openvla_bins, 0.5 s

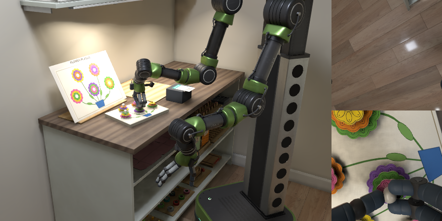R -140 -20 1837, 0 93 38, 47 33 -82, 2, tips 0 -10 130, 12 10 131, -12 8 131. L 40 276 1347, -35 87 35, 86 14 50, 126, tips 0 75 145, 12 -74 147, -12 -74 147. Base. Camera 1538, 1 -92 -39

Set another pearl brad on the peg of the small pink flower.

128 120 126 129 127 129 23 128 121 130 128 135 131 128 133 129 128 128 128 128 128 128 255 128 128 128 128 128 128 128 128 128 128 128 128
